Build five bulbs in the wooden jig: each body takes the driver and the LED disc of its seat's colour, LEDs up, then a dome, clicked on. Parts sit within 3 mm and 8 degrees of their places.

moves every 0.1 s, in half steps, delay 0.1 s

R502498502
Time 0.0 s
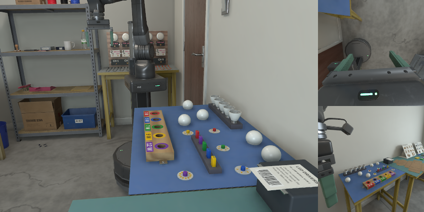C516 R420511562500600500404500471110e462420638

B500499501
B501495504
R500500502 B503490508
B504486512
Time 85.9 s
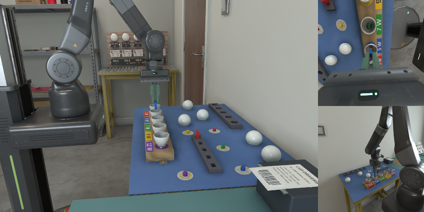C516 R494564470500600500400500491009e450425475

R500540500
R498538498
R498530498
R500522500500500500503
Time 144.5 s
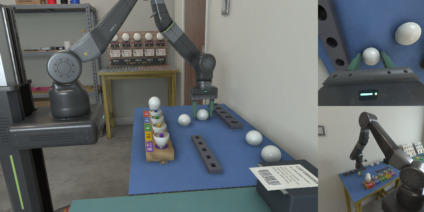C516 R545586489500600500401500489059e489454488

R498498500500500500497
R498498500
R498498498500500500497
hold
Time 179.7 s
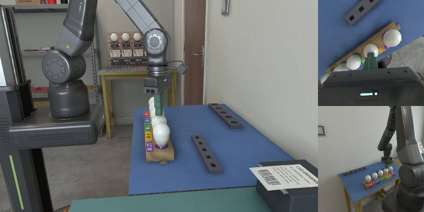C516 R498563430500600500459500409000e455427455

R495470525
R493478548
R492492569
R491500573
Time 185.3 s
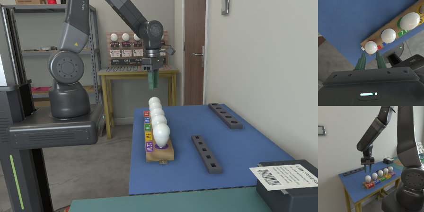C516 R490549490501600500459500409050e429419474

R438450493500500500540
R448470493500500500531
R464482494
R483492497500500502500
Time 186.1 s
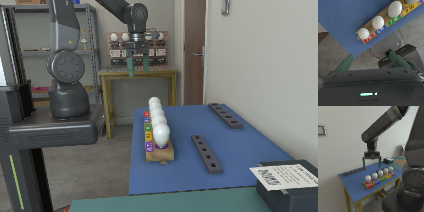C516 R477538489500600500459500409110e414417465

R500502500
R502502498
R502502498
hold
hold
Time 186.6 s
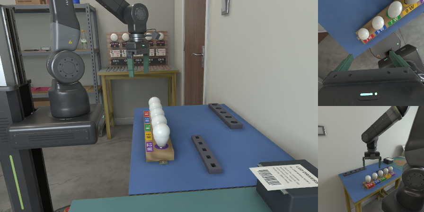C516 R478539488500600500459500409110e414417465

hold
hold
hold
hold
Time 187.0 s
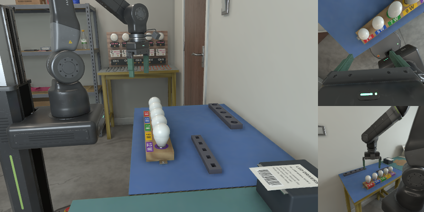C516 R478539488500600500459500409110e414417465

hold
hold
hold
hold
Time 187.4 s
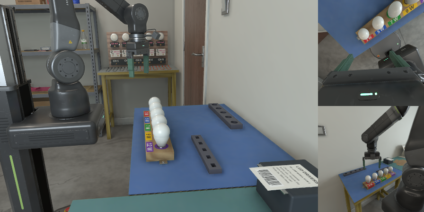C516 R478539488500600500459500409110e414417465

done
